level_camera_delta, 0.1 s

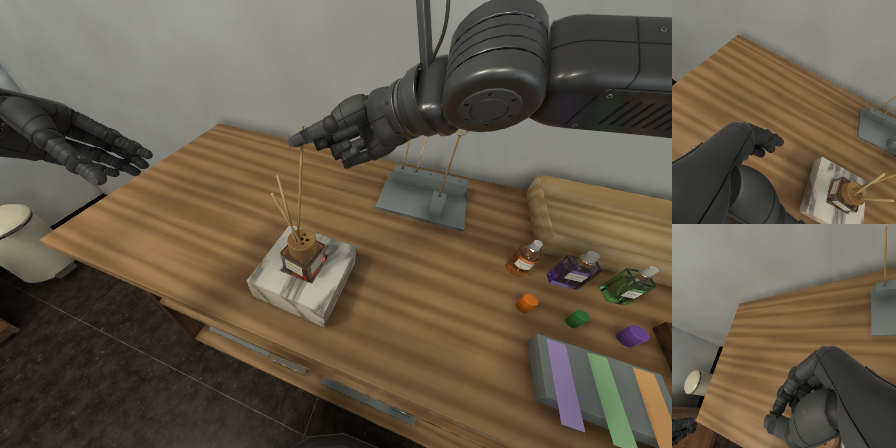R -39 180 326, -91 41 -2, 19 45 87, 0, tips 18 28 125, 20 40 113, 5 34 93, -10 40 66, -21 40 59. L -265 188 281, 76 64 -7, 22 -36 -91, 96, tips 15 12 123, 21 -106 124, 4 -106 125, -13 -107 122, -28 -104 102. Base. Head -4 36. Camera 458, 1 72 69, 100 -1 0

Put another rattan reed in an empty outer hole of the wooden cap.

R497531497t500505499i500496498m500500500r500500500l500500500 L500500500
